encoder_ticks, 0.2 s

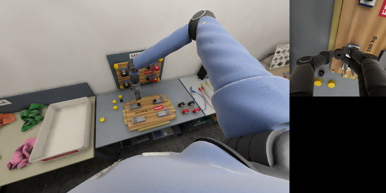R joints 97 20 -126 101 -56 -1 -22, 719 -70 102, 1 0 -100, -98 -19 -1, 17, tips 0 -20 176, 15 19 178, -15 20 178. Torso joints 857. Camera 132 -21 865, 59 -13 -79, -22 -98 0
3151,2281,609,3202,1416,2037,1798,17,0,-20,176,15,19,178,-15,20,178,857

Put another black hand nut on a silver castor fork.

3138,2300,629,3242,1399,2006,1621,2,0,-11,172,15,13,175,-15,13,175,864
